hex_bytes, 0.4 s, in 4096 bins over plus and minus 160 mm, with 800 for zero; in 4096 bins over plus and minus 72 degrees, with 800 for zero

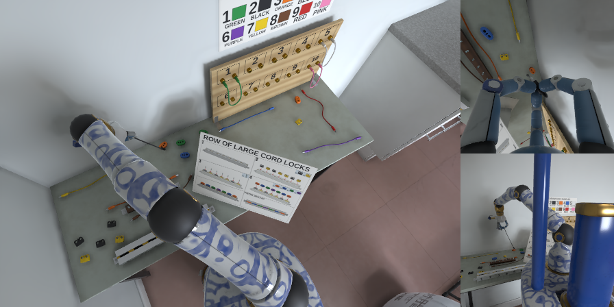R -340 755 383, -8 93 37, 23 -34 91, 8, tips 0 -11 132, 12 5 132, -11 5 132. Base. Camera 1016, 4 91 41, 100 -4 0

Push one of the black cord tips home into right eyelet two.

7C98207FA7F880783FFFF800800800800800800800800800800800800
